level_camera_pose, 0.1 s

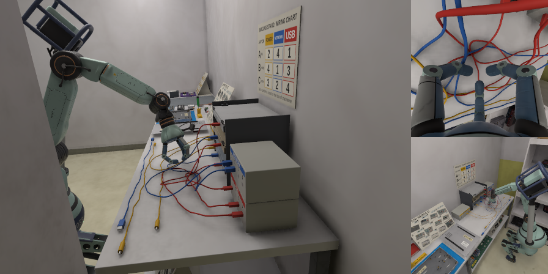R -113 386 900, 33 88 -35, -28 -27 -92, 27, tips 0 -22 132, 18 11 133, -19 11 132. Base. Camera 448, -2 31 95, 100 6 0
R472596475533588465472473408027t500500500i500500500m500500500 B500500500

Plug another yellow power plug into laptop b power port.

R470596462528587460460473412027t500500501
